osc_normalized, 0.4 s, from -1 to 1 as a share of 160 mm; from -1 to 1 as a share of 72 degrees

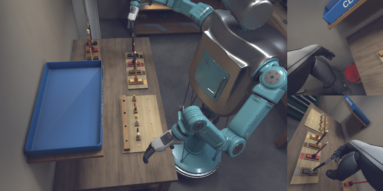R 268 -625 239, 1 2 -100, 75 66 2, 35, tips 15 22 124, 24 72 126, 6 72 125. L 537 247 292, 0 0 -100, -100 0 0, 96, tips 15 12 123, 21 -106 124, 4 -106 125. Base. Camera 782 552 1104, -30 -56 -77, -90 42 4

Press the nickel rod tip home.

[0.001, -0.001, 0.097, -0.002, -0.003, -0.001, 0.27, 0.000, 0.000, 0.000, -0.002, 0.006, -0.010, 0.000, 0.000, 0.000, 0.000, 0.000, 0.000, 0.000, 0.000, 0.000, -1.00, 0.000, 0.000, 0.000, 0.000, 0.000, 0.000, 0.000, 0.000, 0.000, 0.000, 0.000, 0.000]
